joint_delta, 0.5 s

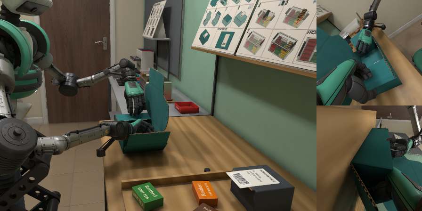R joints 29 55 -50 113 38 -16 -51, 524 -109 32, 83 5 -56, 1 99 10, 0, tips 12 41 122, 18 52 125, 4 53 125, -13 55 121, -30 50 109. L joints 40 31 -26 102 72 -88 -45, 481 109 90, 1 -2 -100, -14 99 -2, 32, tips 15 -21 125, 21 -68 125, 4 -69 125, -12 -72 121, -27 -69 109. Torso joints 216. Base. Camera 312 -1041 459, 24 93 -28, 97 -24 3

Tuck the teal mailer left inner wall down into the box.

R492491498478488522492500t506525488i502486494m500492496r501497499l502499500 L467494488466485543456492t500496499i500508500m500502500r500508500l500510500 T499 B500500500
